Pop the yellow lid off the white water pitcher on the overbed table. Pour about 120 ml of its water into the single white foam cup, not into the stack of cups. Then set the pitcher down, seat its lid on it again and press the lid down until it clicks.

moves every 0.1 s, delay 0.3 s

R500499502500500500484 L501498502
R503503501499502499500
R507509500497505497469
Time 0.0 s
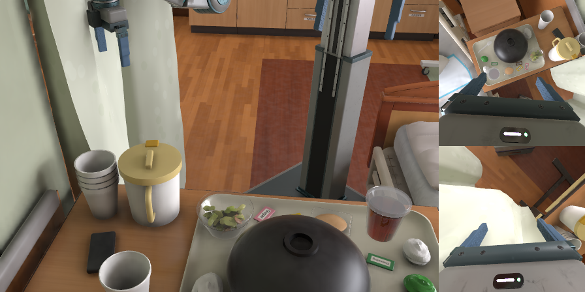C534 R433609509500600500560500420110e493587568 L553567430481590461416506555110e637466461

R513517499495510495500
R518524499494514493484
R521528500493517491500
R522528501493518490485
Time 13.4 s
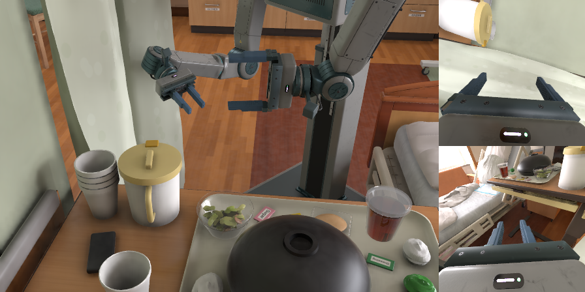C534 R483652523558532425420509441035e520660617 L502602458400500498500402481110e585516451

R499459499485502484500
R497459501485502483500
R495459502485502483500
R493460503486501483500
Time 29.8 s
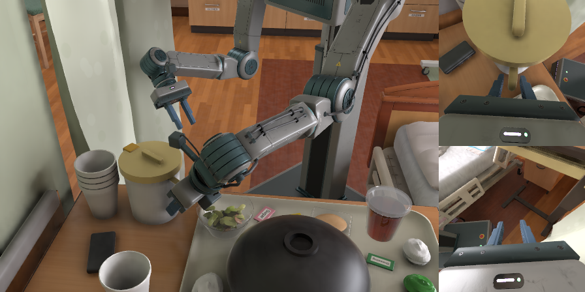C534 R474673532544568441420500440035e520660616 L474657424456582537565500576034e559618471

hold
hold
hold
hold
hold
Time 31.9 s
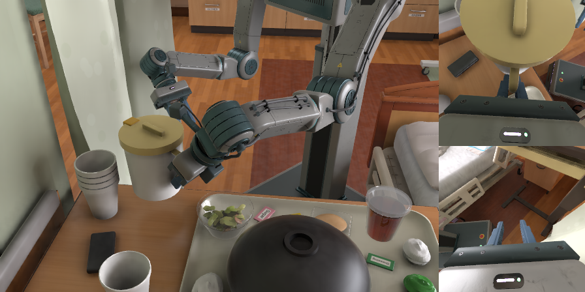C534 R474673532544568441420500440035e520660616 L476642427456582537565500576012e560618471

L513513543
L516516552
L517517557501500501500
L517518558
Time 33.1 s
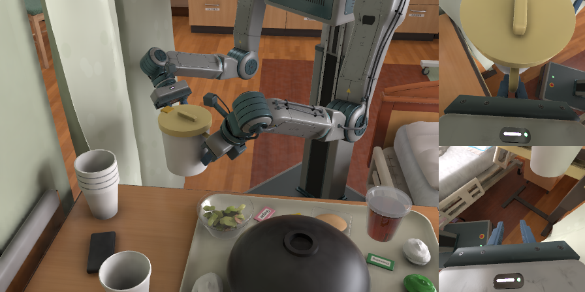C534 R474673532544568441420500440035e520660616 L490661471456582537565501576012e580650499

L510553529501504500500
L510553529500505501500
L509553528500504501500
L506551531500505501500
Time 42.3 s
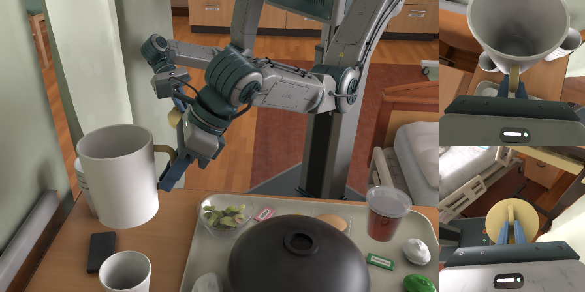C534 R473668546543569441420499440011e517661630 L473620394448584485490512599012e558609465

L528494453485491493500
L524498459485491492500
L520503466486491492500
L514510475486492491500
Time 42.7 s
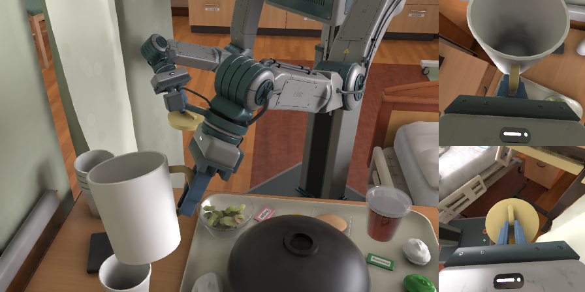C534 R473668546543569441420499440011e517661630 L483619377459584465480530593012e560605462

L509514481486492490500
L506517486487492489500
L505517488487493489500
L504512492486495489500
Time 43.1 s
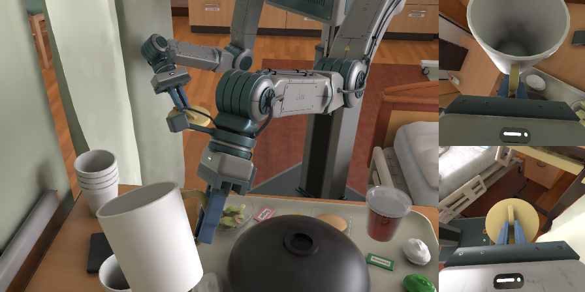C534 R473668546543569441420499440011e517661630 L489621364472580447475547585012e559603461

L503507495486497489500
L502502499486498488500
L501499501487499488500
L500497503488500489500
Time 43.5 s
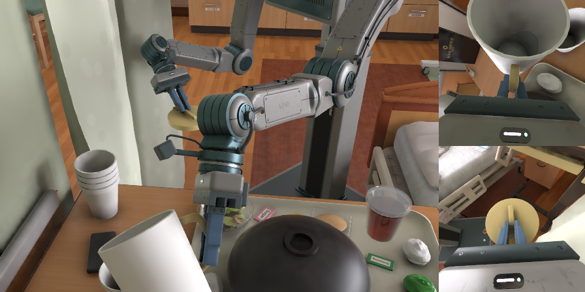C534 R473668545543569441420499440011e517661630 L491628359488573433476563574012e556604464

L500496503490500490500
L500496503492500492500
L500496502494500495500
L500496502496500498500
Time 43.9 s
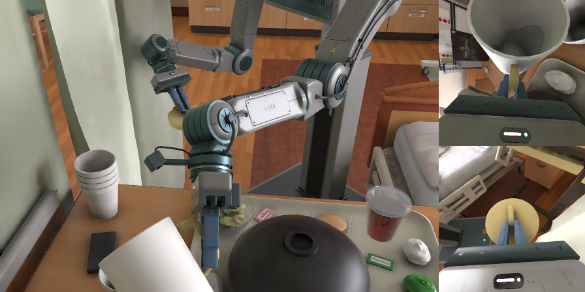C534 R473668546543569441420499440011e517661630 L491629359499563423486576563012e553607468

hold
hold
L501497502499500500500
hold
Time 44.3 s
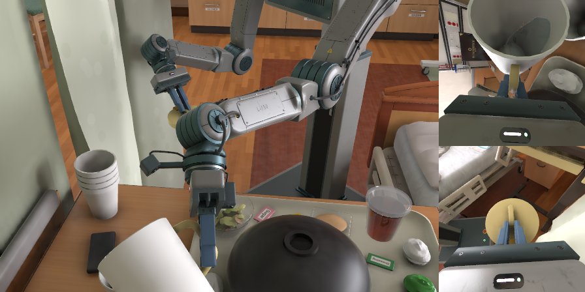C534 R473668546543569441420499440011e517661630 L491628359503558419491581558012e551608470

hold
hold
hold
hold
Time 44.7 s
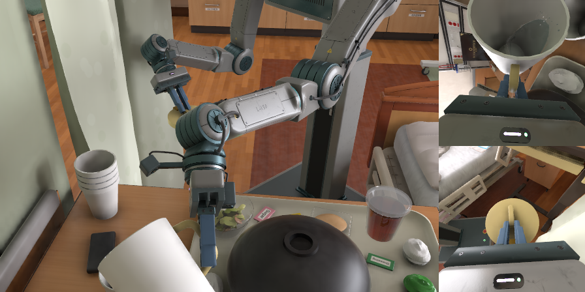C534 R473668546543569441420499440011e517661630 L491628359503558418491581557012e551608470

hold
hold
hold
hold
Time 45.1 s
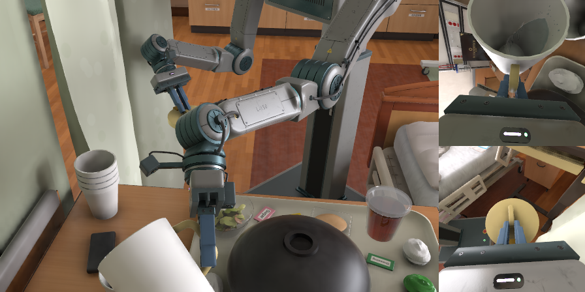C534 R473668546543569441420499440011e517661630 L491628359503558418491581557012e551608470

hold
hold
hold
hold
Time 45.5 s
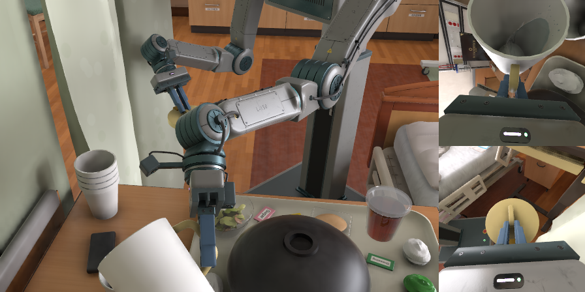C534 R473668546543569441420499440011e517661630 L491628359503558419491581557012e551608470

hold
hold
hold
hold
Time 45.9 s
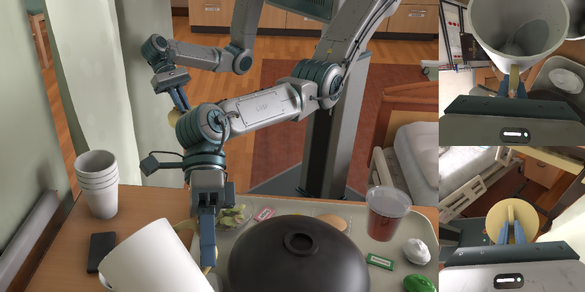C534 R473668546543569441420499440011e517661630 L491628359503558419491581557012e551608470

L499493503495500497500
L497489505491500493500
L496487506489500491500
L496487507490500491500
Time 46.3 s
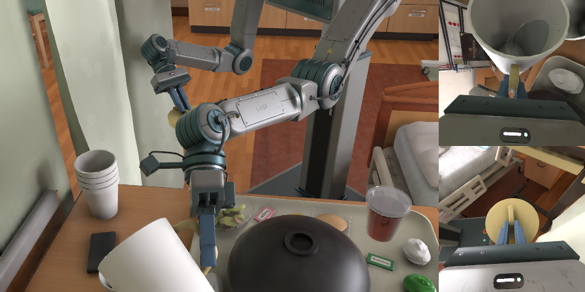C534 R473668546543569441420499440011e517661630 L491628359503558418491582557012e551608470

L497490506492500493500
L497492505494500495500
L499494503496500497500
L500495503497500498500
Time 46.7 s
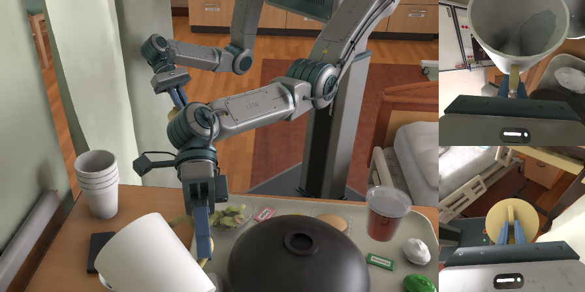C534 R473668546543569441420499440011e517661630 L489625360509547412500588548012e549609472

hold
L500496503498500499500
hold
L500496503498500499500
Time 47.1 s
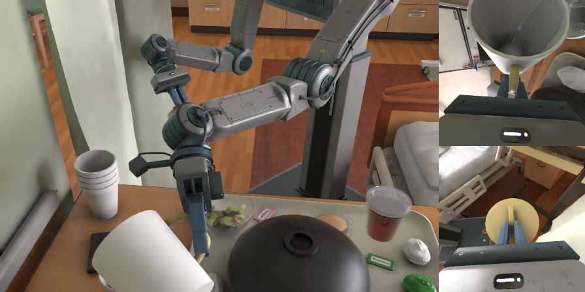C534 R473668546543569441420499440011e517661630 L489624361511543410504590544012e547610474

L500496503
L500496503498500499500
hold
L500496502498500499500
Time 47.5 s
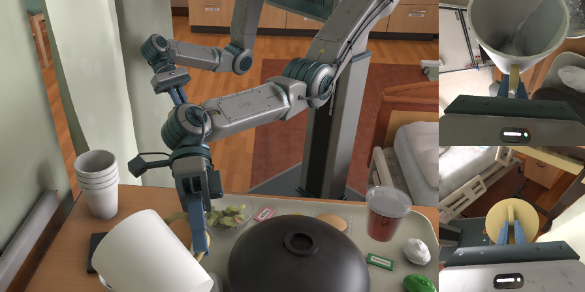C534 R473668546543569441420499440011e517661630 L488623361512541410506590542012e547610474

L500496502
L500496503498500499500
hold
L500496503498500499500
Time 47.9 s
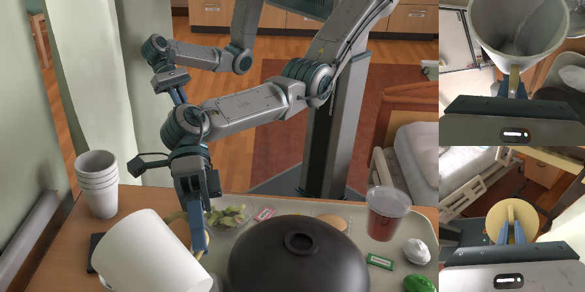C534 R473668546543569441420499440011e517661630 L488623362512540409507591541011e546610475

L500496502498500499500
L500496502498500499500
L501496502498500499500
L501496503498500499500
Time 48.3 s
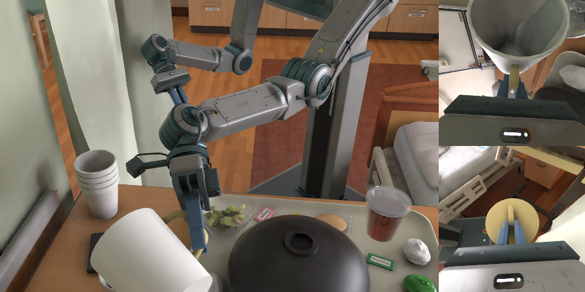C534 R473668546543569441420499440011e517661630 L488623362513538409509591539011e546610475

hold
L500497502498500500500
hold
L501497502499500500500
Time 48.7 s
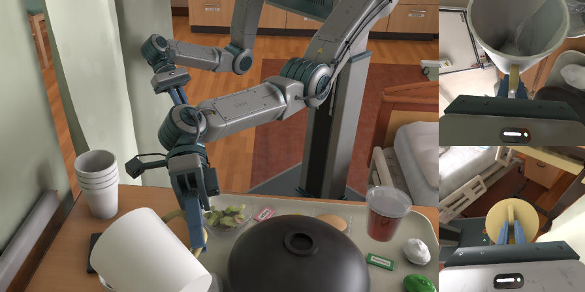C534 R473668546543569441420499440011e517661630 L488622362514536408510592538011e546610476

hold
hold
hold
L501497501
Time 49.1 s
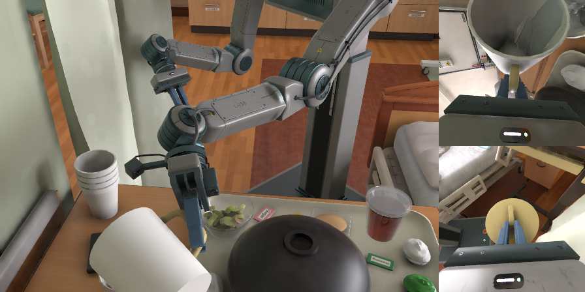C534 R473668546543569441420499440011e517661630 L488622362514535407511592537011e546610476

hold
hold
hold
hold
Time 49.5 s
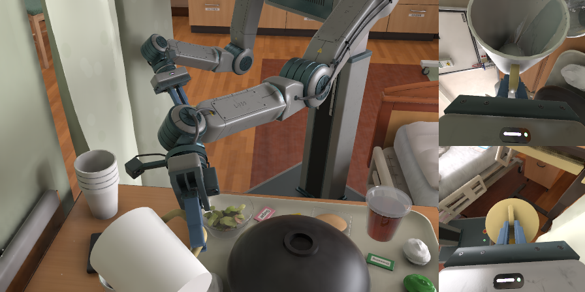C534 R473668546543569441420499440011e517661630 L488622362514535408511592537011e546610476

hold
L501498502500500501500
L503500500503500504500
L505503498506500507500
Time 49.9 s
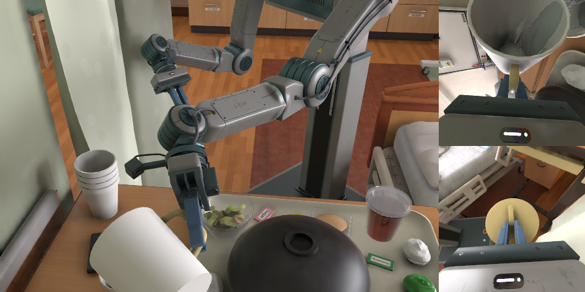C534 R473668546543569441420499440011e517661630 L488622362514535408511592537011e546610476

L507506495510500511500
L508508495512500513500
L508509495513500515500
L507508496513500515500
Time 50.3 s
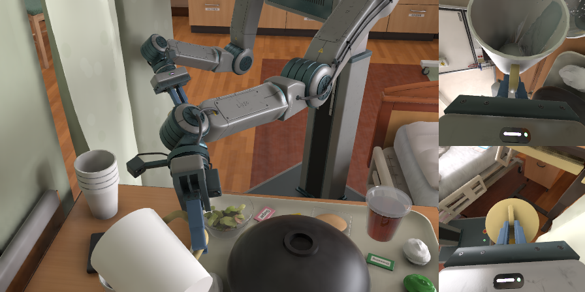C534 R473668546543569441420499440011e517661630 L488623362512540409506591541011e546610475

L505505497513500515500
L503502499514500515500
L502499501514500516500
L503497503514501516500
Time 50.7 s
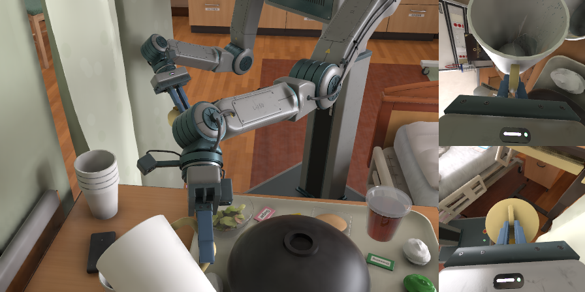C534 R473668546543569441420499440011e517661630 L491627359504556417492583556011e550609471

L506494508515502515500
L510492514515503513500
L515488520516505512500
L519485525516506511500
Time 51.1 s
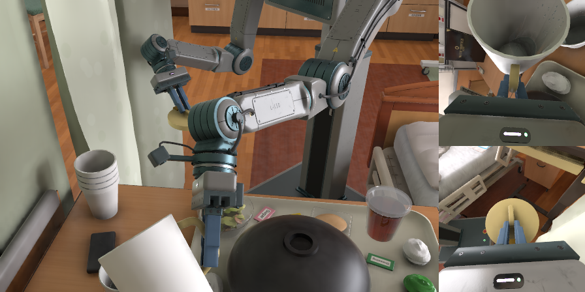C534 R473668546543569441420499440011e517661630 L491628359492570429478568570011e554606466

L520483529516507511500
L519484533516507511500
L511490542515506511500
L502497551514504511500
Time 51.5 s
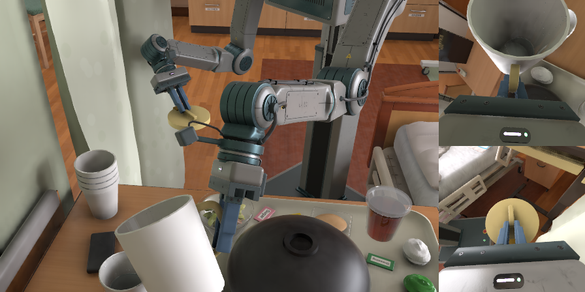C534 R473668546543569441420499440011e517661630 L497625366478580445475550583011e562609463

L491505559512502511500
L484509562510501510500
L480512564509500509500
L479513564508499509500
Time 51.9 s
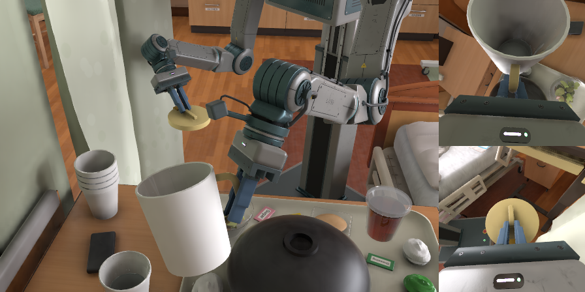C534 R473668546543569441420499440011e517661630 L500622380464585462475531592011e573615461

L479513564508499509500
L479513563508499509500
L479514563508499509500
L479516562508499508500
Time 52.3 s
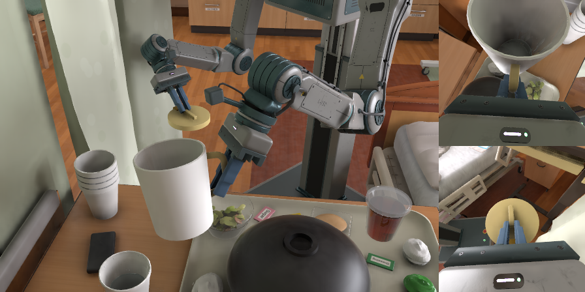C534 R473668546543569441420499440011e517661630 L494627401454584471473518595011e576626468

L479522557507500507500
L479530551505500506500
L481540541503500504500
L483546532
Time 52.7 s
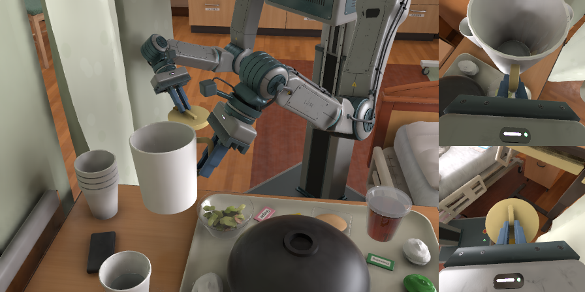C534 R473668546543569441420499440011e517661630 L487632423447582479470506595011e576636479

L488544522
L492537515
L496526508
L499517504
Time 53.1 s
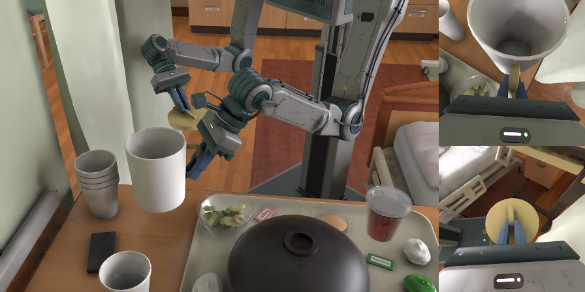C534 R473668546543569441420499440011e517661630 L480647437444581482470501596011e575645493

L501509502
L501503501
hold
hold
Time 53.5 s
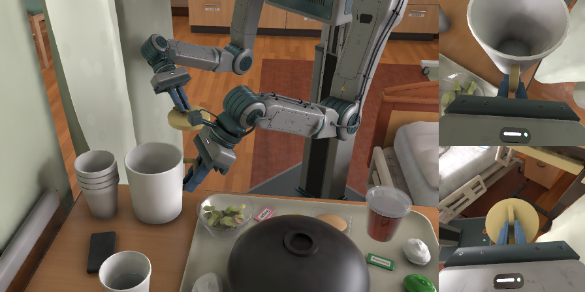C534 R473668546543569441420499440011e517661630 L479657439444581482470501596011e575649500

hold
hold
hold
hold
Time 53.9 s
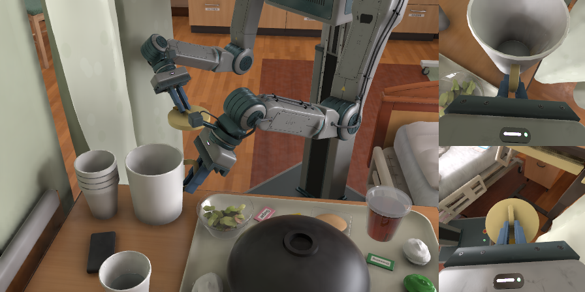C534 R473668546543569441420499440011e517661630 L479657439443580482470501596011e576649500

hold
L501498501
hold
hold
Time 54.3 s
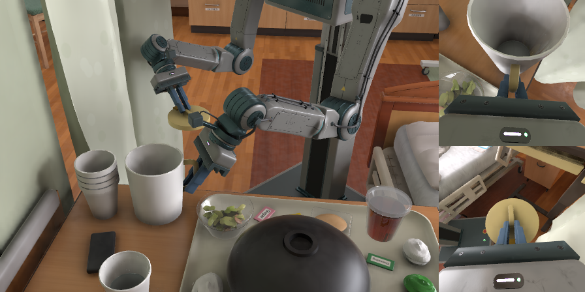C534 R473668546543569441420499440011e517661630 L479657439443580482470501596011e576649500

hold
L500499501500500500528
hold
hold
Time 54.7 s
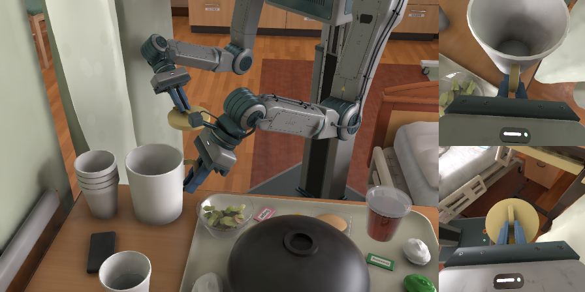C534 R473668546543569441420499440011e517661630 L479657439443580482470501596011e576649500

hold
hold
hold
L504497501
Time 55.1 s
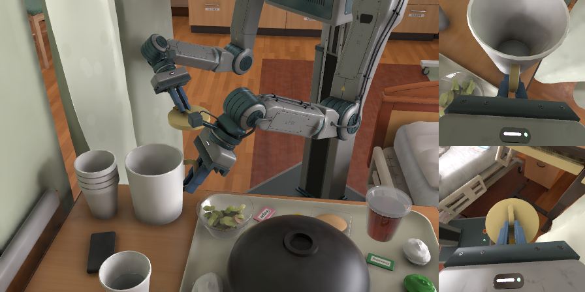C534 R473668546543569441420499440011e517661630 L479657440444581482470501595017e576649500

L514492506
L523489514500501500500
L528490531500505501500
L525497547500509501500
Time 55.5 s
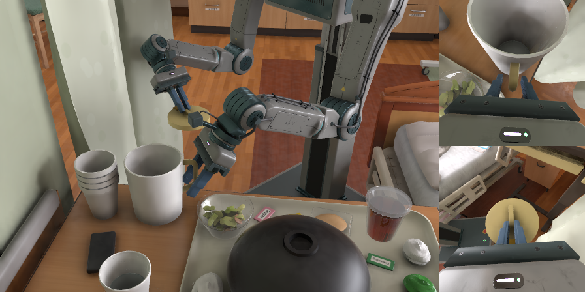C534 R473668546543569441420499440011e517661630 L479657440443581482470501596039e576649500

L514506560500513502500
L502514566500515502500
L495520568500517502500
L493521567500518503500
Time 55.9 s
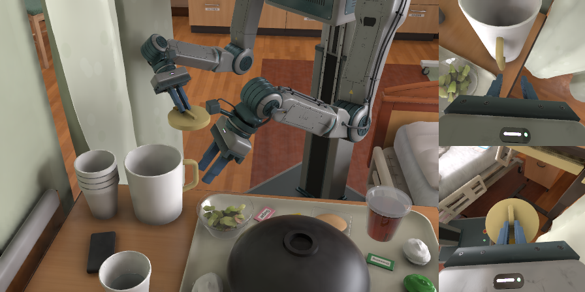C534 R473668546543569441420499440011e517661630 L488655451442580486477501597039e584653503

L494519562501520503500
R502499499 L496514555501522503500
R504503492 L499510545502523503500
R506507485 L501507536502523503500
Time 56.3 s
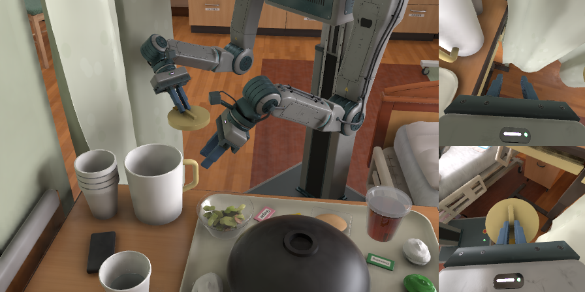C534 R473668546543569441420499440011e517661630 L487662474438578498497500600039e586659521

R508510478 L502505530502523504500
R509510475 L502504528502524504500
R510511474 L503504529502524503500
R510511474501499500500 L503503529502524503500
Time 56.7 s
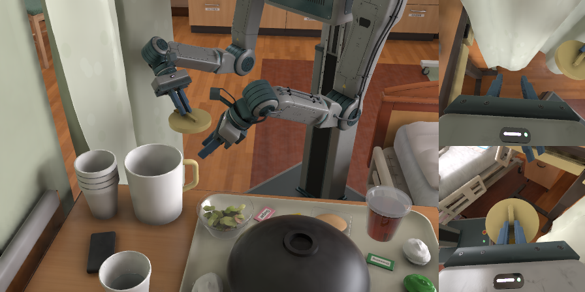C534 R474670543543568441420499440011e518661628 L486666489437576516524499597039e587660531

R510511474 L503503529502523503500
R510510475 L503503528502523504500
R510510476 L503503528502523503500
R508509479 L504503528502523503500
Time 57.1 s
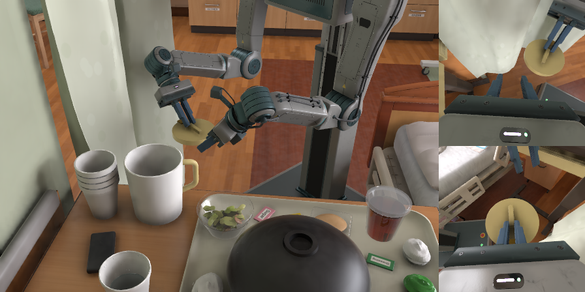C534 R477674533544569442420500440011e523661618 L487667499441573536551498586039e586660531

R505505487 L504502525501520503500
L503502519501516502500
R501499499 L502501512
hold
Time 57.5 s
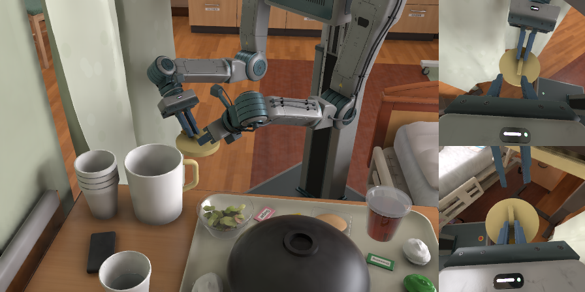C534 R480678525544569442420500439011e527659610 L489669509451570552572499569039e584660532

L501499502500501500500
hold
hold
hold
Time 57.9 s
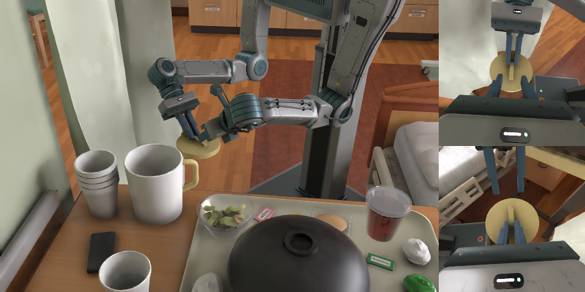C534 R480678524544569442420500440011e527659609 L489670513456569558579500561039e582659534

hold
hold
L500499500
hold
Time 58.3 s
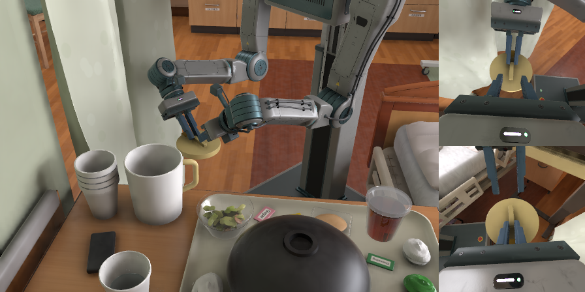C534 R480678524544569442420500440011e527659609 L489670513456569558580500561039e581659533

hold
L501499500
hold
hold
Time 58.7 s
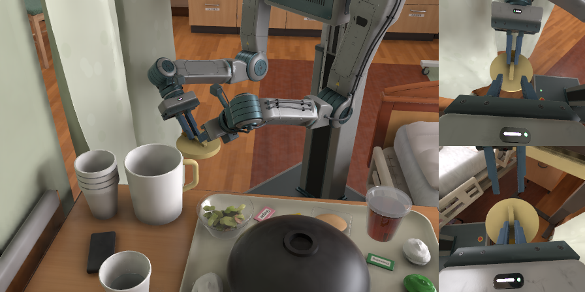C534 R480678524544569442420500440011e527659609 L489670512456569558580500561039e581659533

L499503504
L495509508500500501500
L492514512
L490518514501500501500
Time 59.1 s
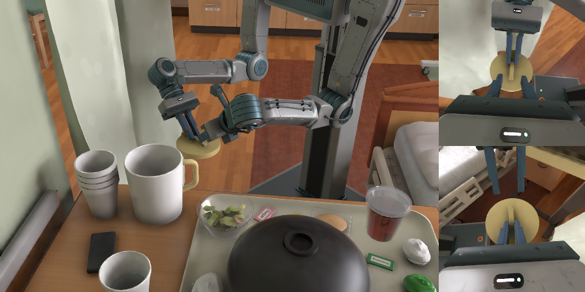C534 R480678524544569442420500440011e527659609 L489670512456569558580500561039e581659533

L491517514501500501500
L492514512
L495509508
hold
